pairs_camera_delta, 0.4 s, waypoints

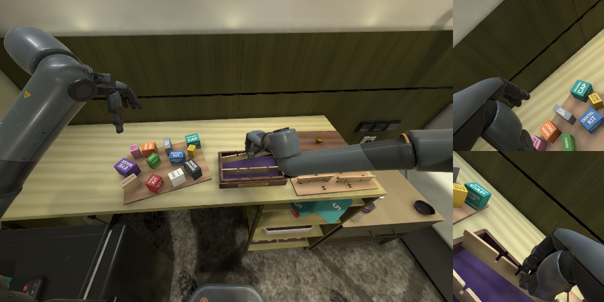R 96 4 665, -7 56 82, -29 -80 52, 0, tips 16 39 123, 24 54 125, 6 53 124, -14 43 56. L -296 -105 502, 0 69 73, -2 73 -69, 96, tips 17 13 122, 29 -106 123, 6 -107 125, -18 -107 121. Base. Camera 559, 0 -69 -73

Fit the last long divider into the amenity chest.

R: position x=+0 y=+9 z=+9 rotation rx=+0.0 ry=+2.5 rz=+2.7 grip=+1 thumb thumb_x=+5 thumb_y=+31 thumb_z=-16 index index_x=-2 index_y=-20 index_z=-10 middle middle_x=+0 middle_y=-12 middle_z=-7 ring ring_x=+0 ring_y=+0 ring_z=+0 | L: position x=+0 y=+0 z=+0 rotation rx=+0.1 ry=+0.0 rz=+0.0 | base forward=+0 left=+0 turn_left=+0.0
